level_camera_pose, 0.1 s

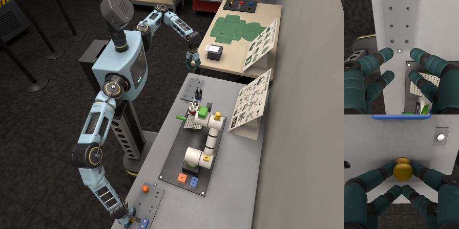R -293 1124 179, 0 100 0, -36 0 -93, 13, tips 18 -13 131, 19 16 131, -19 6 131, -19 -7 131. L 89 882 1070, 1 100 0, 93 0 -37, 21, tips 18 19 131, 19 -18 131, -19 -18 131, -19 18 131. Base. Camera 1896, -5 80 60, 100 6 0
R427781295500600500464500407013t500500500i500500500m500500500r500500500 L522720517501600500593500463021t500500500i500500500m500500500r500500500 B500500500

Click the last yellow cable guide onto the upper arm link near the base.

R427781295500600500464500407000t500509497i500487495m500488494r500511494 L522720517500600500593500463021r500499500
